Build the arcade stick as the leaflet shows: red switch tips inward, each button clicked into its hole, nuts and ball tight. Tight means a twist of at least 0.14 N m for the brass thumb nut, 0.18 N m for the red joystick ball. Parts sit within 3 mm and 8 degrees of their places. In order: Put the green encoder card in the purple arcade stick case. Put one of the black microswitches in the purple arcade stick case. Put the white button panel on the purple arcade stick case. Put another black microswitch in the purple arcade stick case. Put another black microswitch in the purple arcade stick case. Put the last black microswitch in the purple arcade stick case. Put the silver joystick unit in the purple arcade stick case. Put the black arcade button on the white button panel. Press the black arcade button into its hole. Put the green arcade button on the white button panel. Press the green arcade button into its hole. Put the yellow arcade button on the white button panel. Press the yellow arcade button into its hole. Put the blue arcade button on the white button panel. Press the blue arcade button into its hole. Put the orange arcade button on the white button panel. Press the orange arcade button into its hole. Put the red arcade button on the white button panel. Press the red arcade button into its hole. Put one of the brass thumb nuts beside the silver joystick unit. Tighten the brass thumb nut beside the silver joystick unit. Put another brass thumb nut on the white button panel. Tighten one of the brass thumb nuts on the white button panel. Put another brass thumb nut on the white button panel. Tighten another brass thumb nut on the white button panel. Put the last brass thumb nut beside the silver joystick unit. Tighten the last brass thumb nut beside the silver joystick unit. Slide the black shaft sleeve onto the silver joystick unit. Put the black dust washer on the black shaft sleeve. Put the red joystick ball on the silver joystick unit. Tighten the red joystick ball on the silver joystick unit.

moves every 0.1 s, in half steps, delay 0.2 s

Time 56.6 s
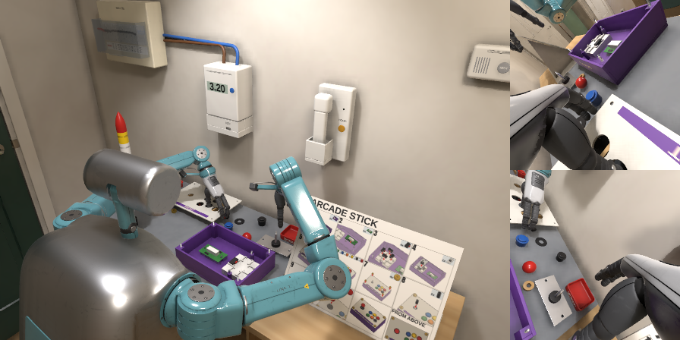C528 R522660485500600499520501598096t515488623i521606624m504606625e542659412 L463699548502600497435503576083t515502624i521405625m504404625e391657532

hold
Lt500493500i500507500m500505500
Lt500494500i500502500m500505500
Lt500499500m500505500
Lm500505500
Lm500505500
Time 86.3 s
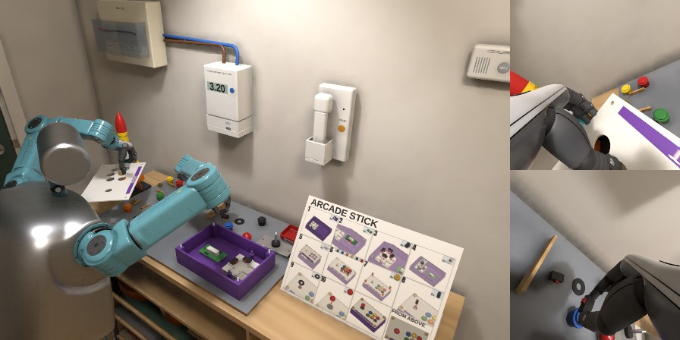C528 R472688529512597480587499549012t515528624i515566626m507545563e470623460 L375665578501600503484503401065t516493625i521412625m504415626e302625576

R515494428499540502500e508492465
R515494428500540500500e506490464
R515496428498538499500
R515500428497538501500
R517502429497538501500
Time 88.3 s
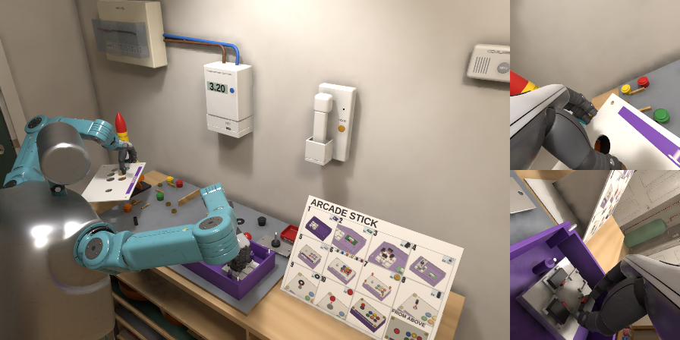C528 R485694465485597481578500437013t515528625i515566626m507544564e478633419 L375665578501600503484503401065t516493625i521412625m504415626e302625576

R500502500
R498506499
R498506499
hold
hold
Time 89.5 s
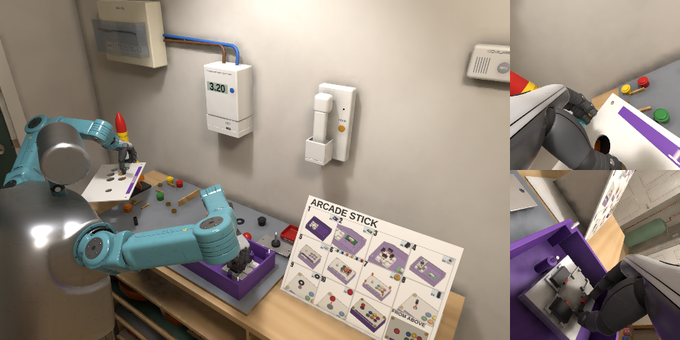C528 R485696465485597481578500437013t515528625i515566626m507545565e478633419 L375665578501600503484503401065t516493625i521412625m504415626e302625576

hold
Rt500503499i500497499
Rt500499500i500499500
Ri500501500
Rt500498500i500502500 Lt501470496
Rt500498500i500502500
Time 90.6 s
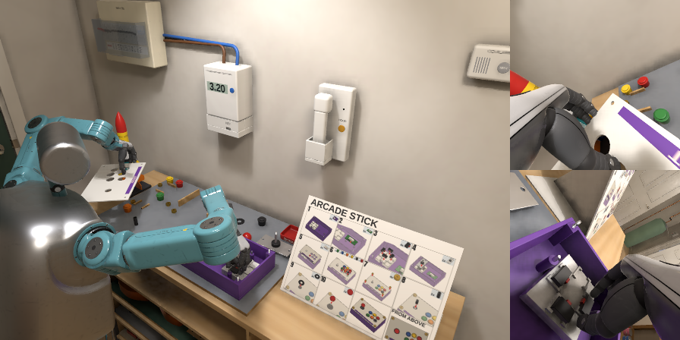C528 R485696465485597481578500437020t514523625i515572626m507545566e478634420 L375665578501600503484503401065t515493625i521412625m504415626e302625576

Rm499500506
Rm500500502
Rm500500502
Rm500500502
hold
R500488500500498500500t501500500m500500502
R500466504500494500500
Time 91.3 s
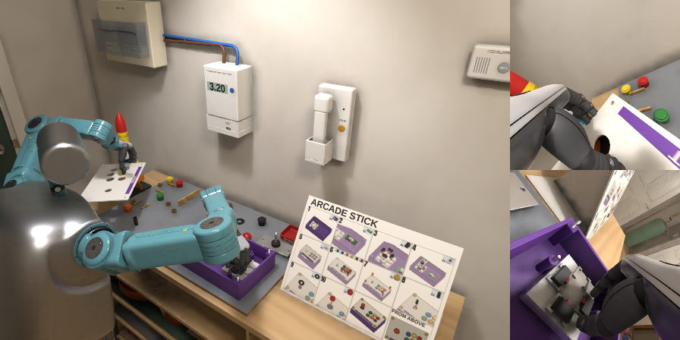C528 R485696465485597481578500437020t514523625i515571626m506544573e478634420 L375665578501600503484503401065t515493625i521412625m504415626e302625576

R498458512500486500500e493476501
R494468522503474499500e492474507
R494482531503464499500
R495492534503462499500
R493496533502462501500
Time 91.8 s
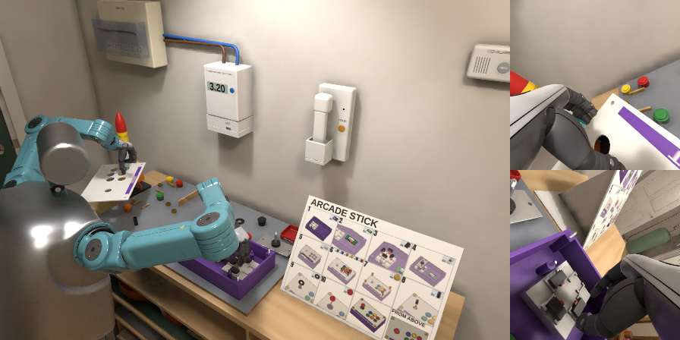C528 R484689468488597480586500449020t515522625i515571626m506543574e477629420 L375665578501600503484503401065t515493625i521412625m504415626e302625576

R493498533502462501500
R494498531504462500500
R494498531504462500500
R494498531504462500500
R493498533504462500500e503512499
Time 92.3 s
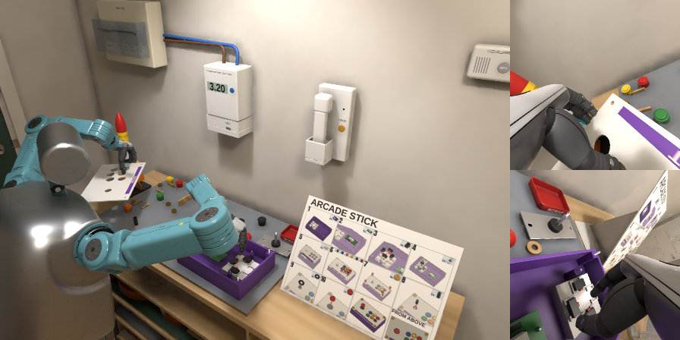C528 R483688477495598480598501483020t515522625i515571626m506543574e477628421 L375665578501600503484503401065t515493625i521412625m504415626e302625576

R494498531504462500500
R494500531503462502500
R494498531503462502500
R494498531504462500500
R494498531504462500500e504520493
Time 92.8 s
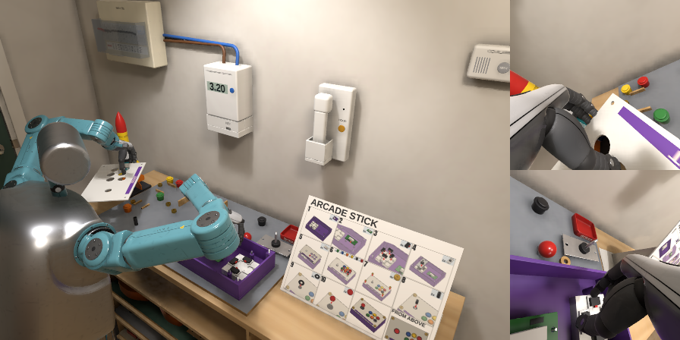C528 R481687486502598482598502519020t515522625i515571626m506543574e478631420 L375665578501600503484503401065t515493625i521412625m504415626e302625576

R494498531503462499500
R496498532502462501500
R496498532503462502500
R494500531503462502500
R494500531503462502500
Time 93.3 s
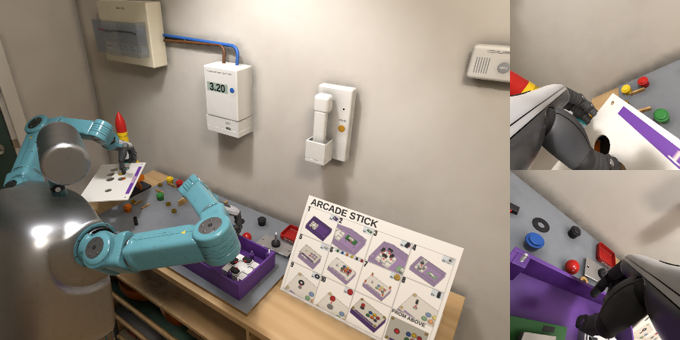C528 R480687495507599485585501552020t515522625i515571626m506543574e478634419 L375665578501600503484503401065t515493625i521412625m504415626e302625576

R494500531503462502500
R494498531503462502500 Lt503470496i499520499
R494498531503462502500t500499500i500501500
R496500532503462502500
R497502530503462504500e499498502
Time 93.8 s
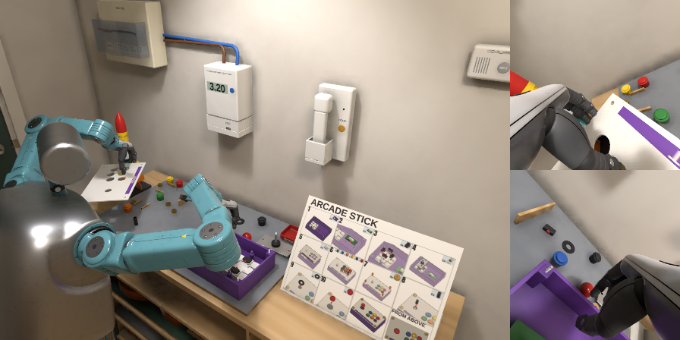C528 R478686503510599491562501579020t515522625i515571626m506543574e479636417 L375665578501600503484503401065t516493625i521412625m504415626e302625576

R497500530503462504500
R494500531503462504500
R494502531501462503500
R496502532501462503500
R496504532501462503500
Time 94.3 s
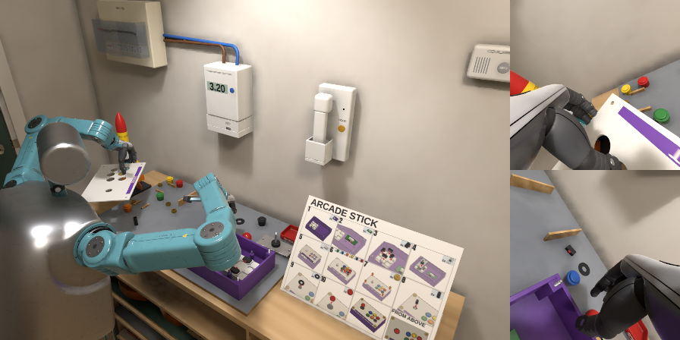C528 R477687512510599496530501595021t515522625i515572626m506543574e479636419 L375665578501600503484503401065t516493625i521412625m504415626e302625576

R496506532501462503500
R496506532501462503500
R496506532501462503500
R496508532501462503500
R494508531501462503500
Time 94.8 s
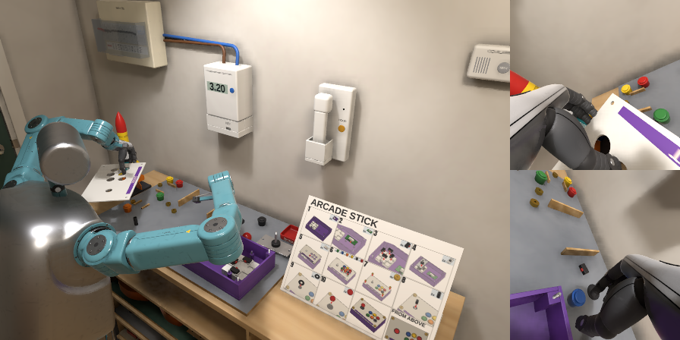C528 R476688521508600499495501600021t515522625i515572626m506543574e480637426 L375665578501600503484503401065t516493625i521412625m504415626e302625576

R496508532499462502500e503504540
R496508532499462502500e501504547
R496508532499462502500
R496510532498462503500
R496510532498462503500 Lt501470495
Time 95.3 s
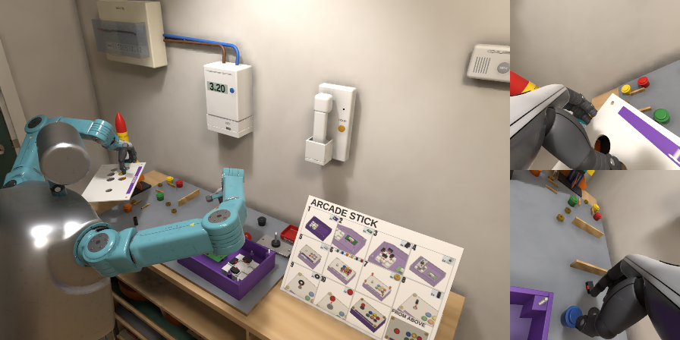C528 R474690530506600501461501592021t515522625i515572626m506543574e481639438 L375665578501600503484503401065t516493625i521412625m504415626e302625576

R496510532501462503500
R496510532501462503500
R496510532499462502500
R496508532499462502500
R496510532499462502500t500499500
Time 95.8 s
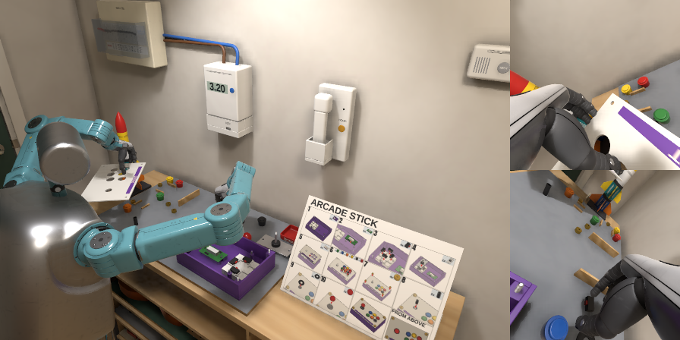C528 R473693538502600501431500573021t515522625i515572626m506543574e479645454 L375665578501600503484503401065t516493624i521412625m504415626e302625576

R496514532497462501500
R495520529497466501500
R496526523500474500500
R498524515500482500500
hold
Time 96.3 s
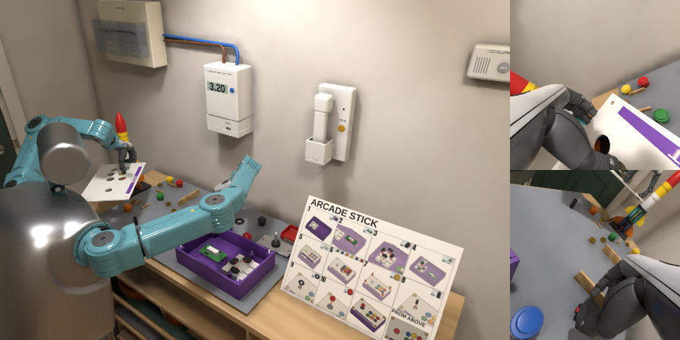C528 R471697546500600500411500546022t515521625i515572626m506543574e471650473 L375665578501600503484503401065t516493624i521412625m504414626e302625576

hold
hold
hold
hold
R503512504
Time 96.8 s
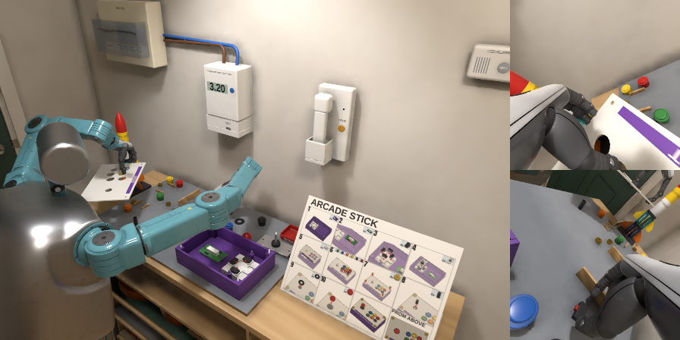C528 R471699548500600500409500541022t515521625i515572626m506543574e469651476 L375665578501600503484503401065t516493624i521412625m504414626e302625576

R504522505
R503526504e495506504
R502520501
R500510500
hold
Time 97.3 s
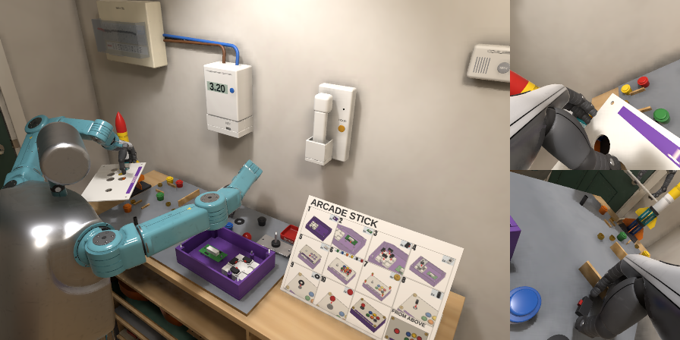C528 R472703548500600500409500541022t515521625i515572626m506543574e469652478 L375665578501600503484503401065t516493624i521412625m504414626e302625576

hold
Rt500504500i500495500
Rt500506500i500493500 Lt500471496
Rt500506500i500493500
Rt500505500i500493500
Rt500501499i500497499
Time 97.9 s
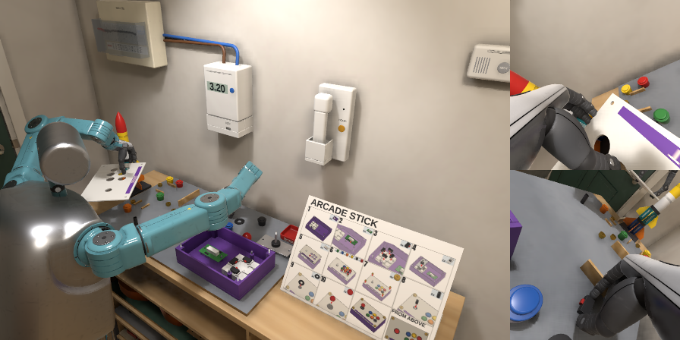C528 R472704549500600500409500541014t515526625i515567626m506543574e469653477 L375665578501600503484503401065t515493624i521412625m504414626e302625576

Rt500505499i501493498m500500499
Rt501510497i502489496m500500497
Rt501514497i502488497
Rm500500497
Rm500500497
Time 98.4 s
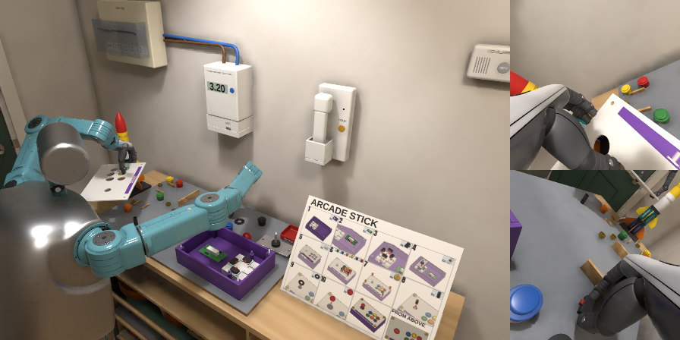C528 R472704548500600500409500541012t515526624i515564625m506544572e469653477 L375665578501600503484503401065t515493624i521412625m504414626e302625576

Rt501512497m500500497
Rm500500497
Lt503470496
R501496498m500500497
R501476494500502500500
R502454488500508500500m500500497
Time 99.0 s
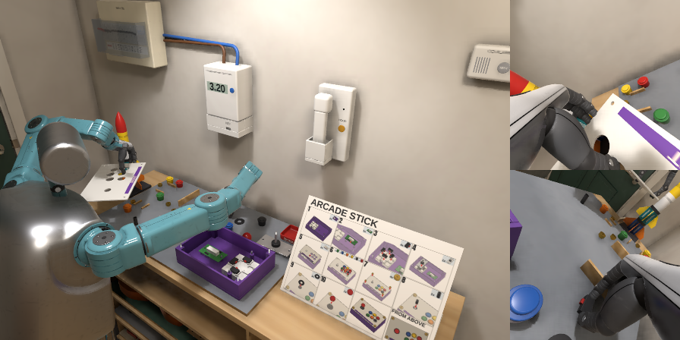C528 R472704548500600500409500541012t515527624i515565626m507544567e469653477 L375665578501600503484503401065t515493624i521412625m504414626e302625576

R509452468500520500500
R515466449500532500500
R518476439500538500500m500501498
R516482438500540500500e533476397
R515484437500540500500
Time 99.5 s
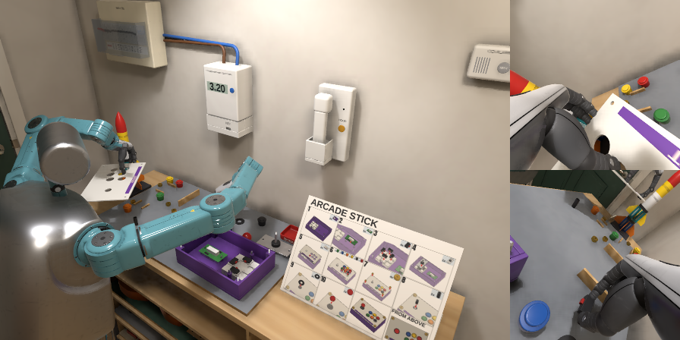C528 R474695540500600500417500556012t515527624i515565626m507544564e478647459 L375665578501600503484503401065t515493624i521412625m504414626e302625576

R515484437501538503500
R516486438501538503500
R518486439500538500500
R516484438500538500500
R515484440499538502500
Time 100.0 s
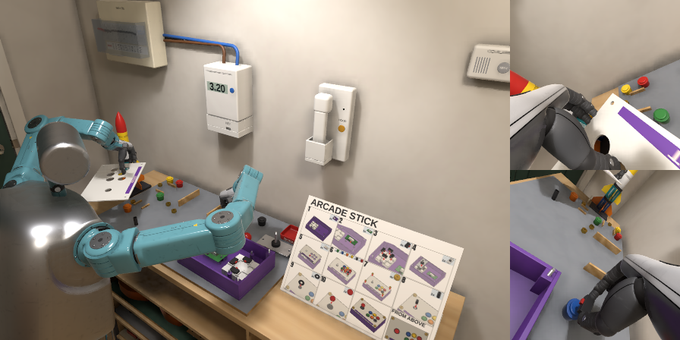C528 R479690524500600500443500582012t515527624i515565626m507545562e482643433 L375665578501600503484503401065t515493624i521412625m504414626e302625576

R515488440499538502500
R516490438499538502500
R516492438500538500500
R516496438498538499500
R516500438498538499500
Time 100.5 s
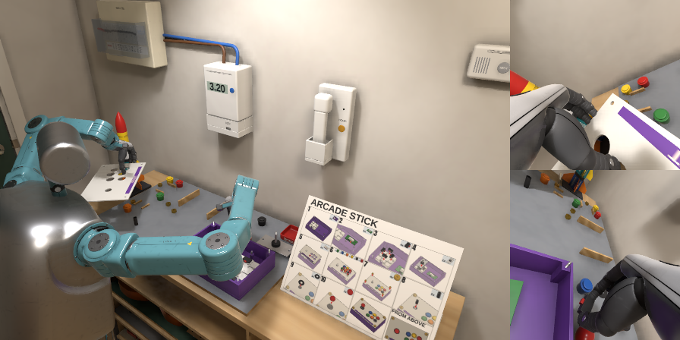C528 R483687507500600500476500597012t515527624i515565626m507545562e479645412 L375665578501600503484503401065t515493624i521412625m504414626e302625576

R518500439500538500500
R516502438499538502500
R516504438499540502500
R517504441498540499500
R517506441498538499500
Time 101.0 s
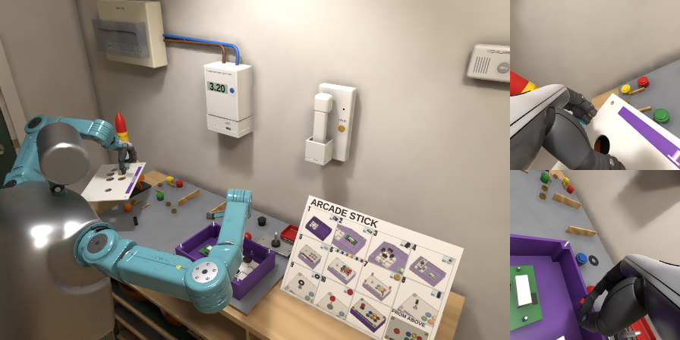C528 R488687491500600500512500599012t515527624i515565626m507545562e472651395 L375665578501600503484503401065t515493624i521412625m504414626e302625576

R516506438500538500500e466532454
R516508438500538500500e464536459
R516510438498538499500
R514512442498536499500
R512522454499528502500
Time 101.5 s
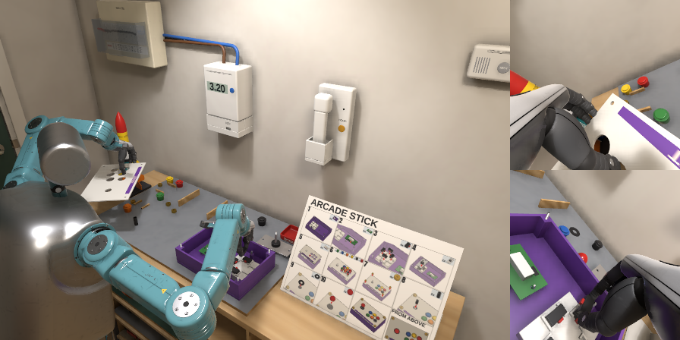C528 R493689474500600500547500589012t515527624i515565626m507545562e464660384 L375665578501600503484503401065t515493624i521412625m504414626e302625576

R508528473499518502500
R503520486498510499500
hold
R500500500
hold
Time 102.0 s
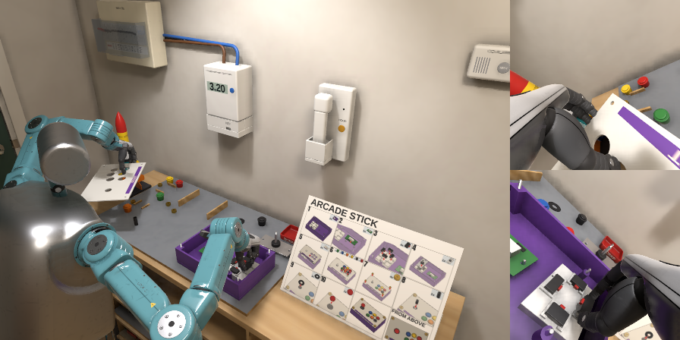C528 R495694465500600500563500578012t515527624i515565626m507545562e459663379 L375665578501600503484503401065t515493624i521412625m504414626e302625576

hold
hold
R503504499
R505508498
hold
hold
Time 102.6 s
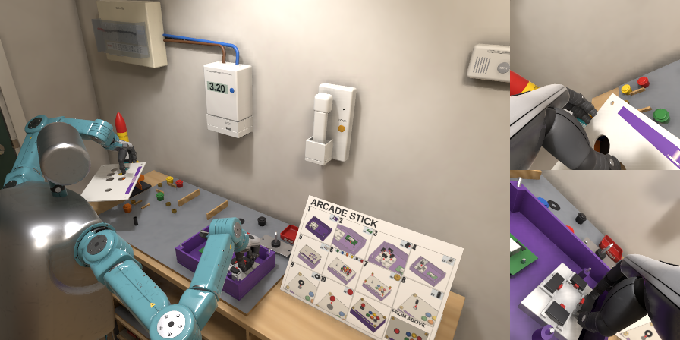C528 R495694465500600499563500578012t515527624i515565626m507545562e459663379 L375665578501600503484503401065t515493624i521412625m504414626e302625576

hold
R500502500502498501500
hold
R500506500
R500508500
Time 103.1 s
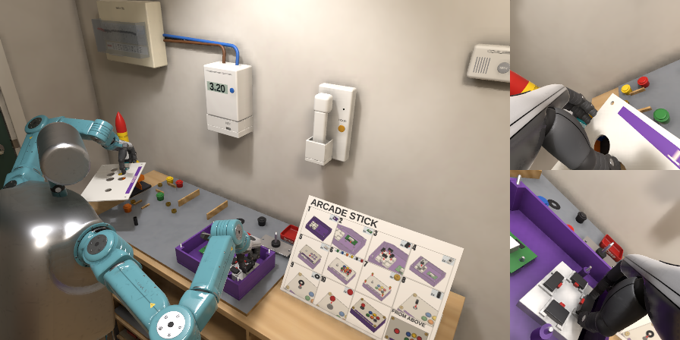C528 R496695465500600500562500578012t515527624i515565626m507545562e459663379 L375665578501600503484503401065t515493624i521412625m504414626e302625576

R500506500
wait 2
Rt501506499i501494499
Rt500501500i500499500
Rt500499500i500501500
Rt500498500i500502500
Rt500498500i500502500
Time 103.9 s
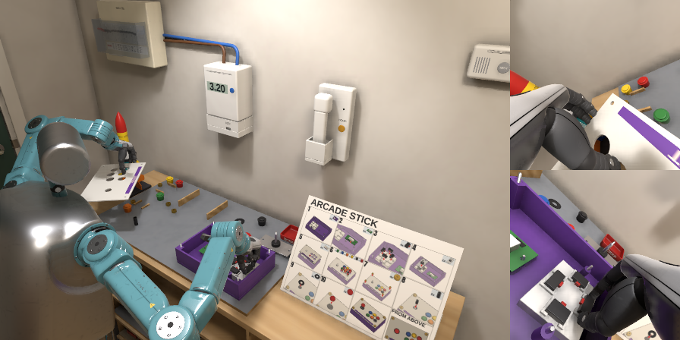C528 R496696465500600500562500578014t515526625i515566626m507545562e458663379 L375665578501600503484503401065t515493624i521412625m504414626e302625576

Rt500498500i500503500
Rt500496500i500505500
Rt500497500i500505500
Rt500499500i500503500
Rt500501500m500499505
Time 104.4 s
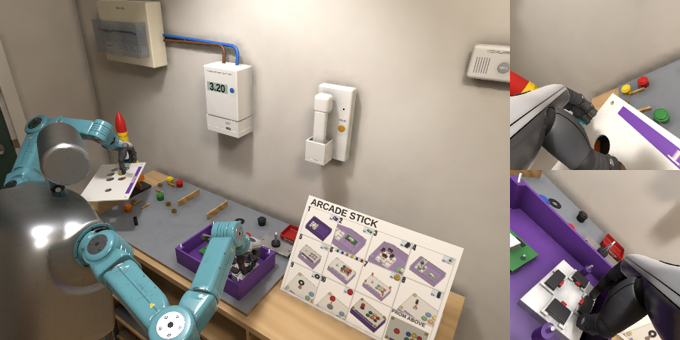C528 R496696465500600500562500578020t515522625i515570626m507545562e458663379 L375665578501600503484503401065t515493624i521412625m504414626e302625576

Ri500499500m500499506
Rm500500506
Rm500500506
Rm500500506
hold
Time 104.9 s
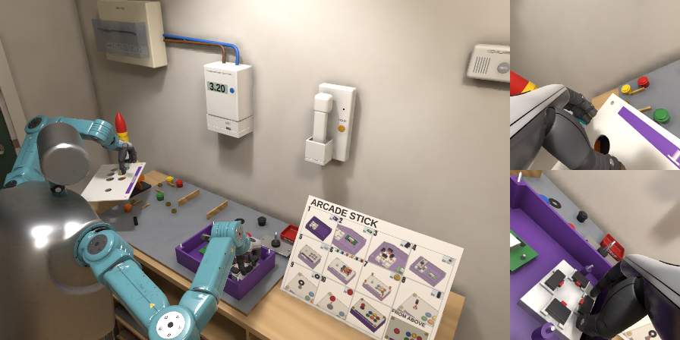C528 R496696465500600500562500578020t515523625i515571626m507544569e458663379 L375665578501600503484503401065t515493624i521412625m504414626e302625576

R500486500
R500460500
R500446500
R500444500e514494515
R500460500e513498514
